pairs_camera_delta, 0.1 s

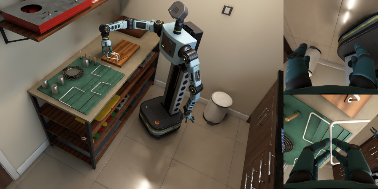R -300 -351 1857, 3 85 52, 100 -6 5, 0, tips 19 -7 130, 19 9 130, -19 10 130, -19 -7 131. L 461 255 2162, 16 53 83, -96 -13 26, 112, tips 19 66 131, 19 -66 131, -19 -66 131, -19 66 131. Base. Camera 2128, 10 -69 -72

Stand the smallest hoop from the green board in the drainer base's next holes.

R: position x=+0 y=-32 z=+16 rotation rx=-5.4 ry=-9.3 rz=-5.0 grip=-1 thumb thumb_x=+0 thumb_y=+9 thumb_z=-4 index index_x=+0 index_y=-16 index_z=-8 middle middle_x=+0 middle_y=-16 middle_z=-8 ring ring_x=+0 ring_y=+16 ring_z=-9 | L: position x=+0 y=+0 z=+0 | base forward=+0 left=+0 turn_left=+0.0
